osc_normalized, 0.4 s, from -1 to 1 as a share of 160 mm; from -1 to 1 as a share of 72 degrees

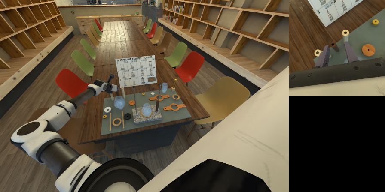R 902 -172 895, 49 -49 -72, -70 -71 0, 40. Base. Head -32 46. Camera 238 -43 1463, 59 -37 -72, -53 -85 0

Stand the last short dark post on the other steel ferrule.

[0.146, -0.030, -0.045, 0.000, 0.000, 0.000, 0.27, 0.000, 0.000, 0.000, 0.000, 0.000]
